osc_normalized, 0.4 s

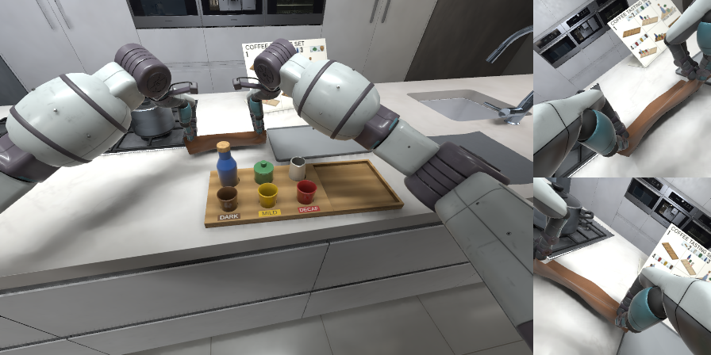R 889 29 1006, -1 0 -100, 96 28 -1, 0, tips 20 48 154, 26 64 155, 6 60 154. L 841 246 1008, 0 -1 -100, -100 -4 0, 0, tips 19 -49 153, 28 -62 155, 6 -62 154. Base. Head 0 42. Camera 230 0 1361, 74 0 -67, 0 -100 0

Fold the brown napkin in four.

[0.268, 0.040, 0.303, 0.000, 0.000, 0.000, 1.00, 0.000, 0.000, 0.000, 0.000, 0.000, 0.000, 0.000, 0.000, 0.000, 0.300, 0.046, 0.318, 0.000, 0.000, 0.000, 0.99, 0.000, 0.000, 0.000, 0.000, 0.000, 0.000, 0.000, 0.000, 0.000, 0.000, 0.000, 0.000, 0.000, 0.000]
